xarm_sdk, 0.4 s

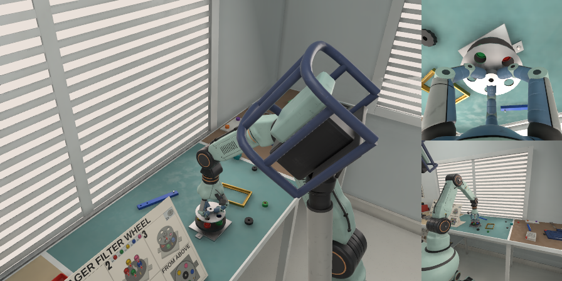R 431 34 70, -1 0 -100, 77 64 0, 22, tips 0 -19 132, 16 9 132, -16 9 132. Base. Camera -253 787 1017, 57 -63 -53, -74 -68 1
arm.set_servo_cartesian([430.8, 33.8, 69.8, -179.8, -0.4, 129.7])
arm.set_gripper_position(131)
arm.move_thumb(0.0, -19.5, 131.7)
arm.move_index(16.3, 9.2, 131.6)
arm.move_middle(-16.4, 9.0, 131.8)
base.move(0.0, 0.0, 0.0)

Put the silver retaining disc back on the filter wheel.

arm.set_servo_cartesian([430.8, 33.8, 60.3, -179.8, -0.4, 129.7])
arm.set_gripper_position(41)
arm.move_thumb(0.0, -13.6, 128.6)
arm.move_index(7.5, 4.3, 126.1)
arm.move_middle(-7.4, 4.1, 126.0)
base.move(0.0, 0.1, 0.0)
